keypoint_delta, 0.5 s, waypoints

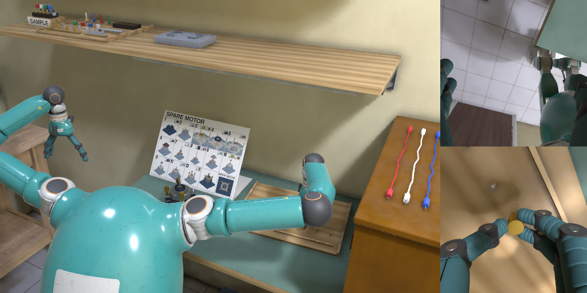R 306 920 1183, -3 100 -4, -79 -5 -61, 8, tips 0 -13 145, 12 12 146, -12 11 146. L -565 720 1312, 0 100 0, 98 0 -22, 126, tips 0 75 145, 12 -74 147, -12 -74 147. Camera 1815, 0 46 89, 100 0 0

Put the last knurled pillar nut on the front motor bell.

R487473503491500498507501503t500508497i500494498m500494498 L500500500
